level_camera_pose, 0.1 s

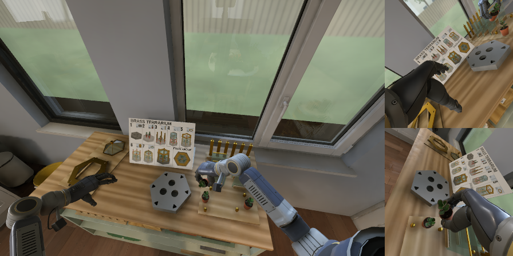R 57 640 347, -2 100 -3, -83 0 56, 32, tips 15 21 125, 24 68 126, 7 68 125, -10 43 56, -22 42 51. L -389 628 295, 19 94 28, -54 34 -77, 96, tips 15 12 123, 21 -106 124, 4 -106 125, -13 -107 122, -28 -104 102. Base. Camera 802, 0 65 76, 100 0 0
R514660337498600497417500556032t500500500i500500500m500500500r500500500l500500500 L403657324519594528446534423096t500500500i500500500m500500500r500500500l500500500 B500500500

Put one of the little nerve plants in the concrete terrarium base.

R507660337488598486421499561017t502519496i498489497m500493498
